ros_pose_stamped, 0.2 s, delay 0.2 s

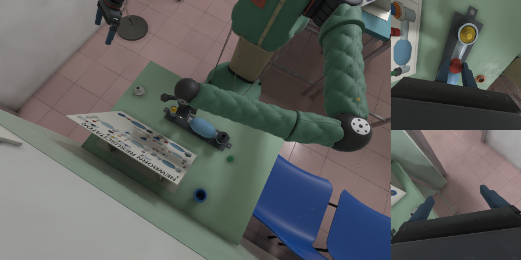R 660 -524 979, 56 -27 -79, -43 -90 0, 110. L 732 -27 886, 0 0 -100, -98 -21 0, 28. Base. Camera 981 138 1630, -28 -12 -95, -57 82 6
right_pose: {position: {x: 0.6596, y: -0.5244, z: 0.9786}, orientation: {x: 0.922, y: -0.210, z: 0.318, w: 0.073}}
right_gripper: {position: 0.1100}
left_pose: {position: {x: 0.7319, y: -0.0265, z: 0.8860}, orientation: {x: 0.777, y: -0.629, z: -0.001, w: 0.001}}
left_gripper: {position: 0.0275}
base: {forward: 0.0000, left: 0.0000, turn_left: 0.000}

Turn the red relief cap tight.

right_pose: {position: {x: 0.6597, y: -0.5246, z: 0.9784}, orientation: {x: 0.922, y: -0.210, z: 0.318, w: 0.073}}
left_pose: {position: {x: 0.7318, y: -0.0265, z: 0.8853}, orientation: {x: 0.453, y: -0.891, z: -0.001, w: 0.001}}
left_gripper: {position: 0.0005}
